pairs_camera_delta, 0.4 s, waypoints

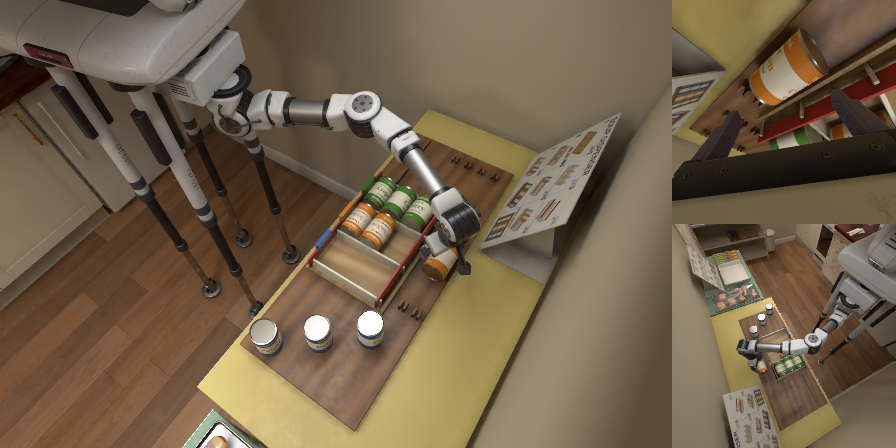R 279 55 1111, 9 25 96, -89 46 -3, 110. Base. Camera 1093, -6 -55 -83

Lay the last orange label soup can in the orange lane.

position x=+3 y=+7 z=+11 rotation rx=-15.4 ry=-9.6 rz=-18.4
